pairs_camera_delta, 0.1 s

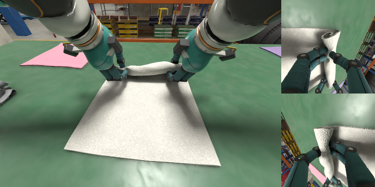R 102 -71 338, -14 18 97, -4 98 -19, 6, tips 0 -17 147, 12 5 145, -12 7 145. L -58 -75 333, 22 19 96, 7 -98 18, 2, tips 0 10 144, 12 -8 145, -12 -9 145. Base. Head 0 43. Camera 1038, 0 -73 -68

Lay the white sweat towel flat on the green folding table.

R: position x=-1 y=+4 z=-3 rotation rx=+4.5 ry=+0.0 rz=+0.0 grip=-6 thumb thumb_x=+0 thumb_y=+26 thumb_z=-13 index index_x=+0 index_y=-17 index_z=-8 middle middle_x=+0 middle_y=-14 middle_z=-6 | L: position x=+0 y=+3 z=+0 rotation rx=+4.0 ry=+0.7 rz=-0.5 grip=-2 thumb thumb_x=+0 thumb_y=-20 thumb_z=-10 index index_x=+0 index_y=+13 index_z=-6 middle middle_x=+0 middle_y=+13 middle_z=-6 | base forward=+0 left=+0 turn_left=+0.0
